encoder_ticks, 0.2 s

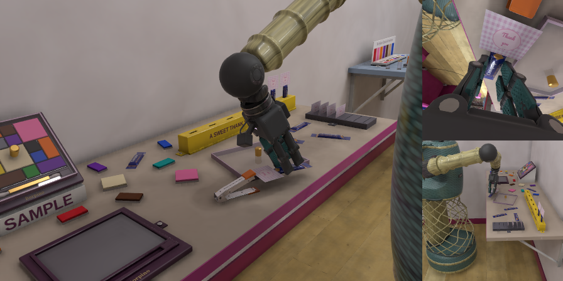R joints 109 5 68 120 -74 -91 16, 462 75 57, 2 -48 -88, 100 4 1, 26. Torso joints 564. Base. Camera -159 508 388, 87 -35 -35, -40 -92 -5
3287,2105,2824,3414,1201,1008,2229,26,564,0,0,2048

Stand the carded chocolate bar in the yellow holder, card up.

3316,2160,2841,3430,1195,1019,2233,24,563,0,0,2048
